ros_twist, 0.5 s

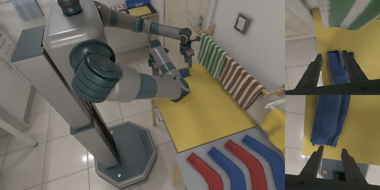R 395 191 833, 0 -1 -100, -1 -100 1, 46. L 676 235 831, 23 0 -97, -1 -100 0, 52. Base. Camera 132 -585 1641, 12 63 -77, 95 -30 -9

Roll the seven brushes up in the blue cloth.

right_twist: {linear: {x: -0.002, y: 0.041, z: -0.010}, angular: {x: -0.01, y: 0.01, z: 0.00}}
right_gripper: {position: 0.043}
left_twist: {linear: {x: 0.000, y: 0.000, z: 0.000}, angular: {x: 0.00, y: 0.00, z: 0.00}}
left_gripper: {position: 0.052}
cmd_vel: {linear: {x: 0.000, y: 0.000}, angular: {z: 0.000}}
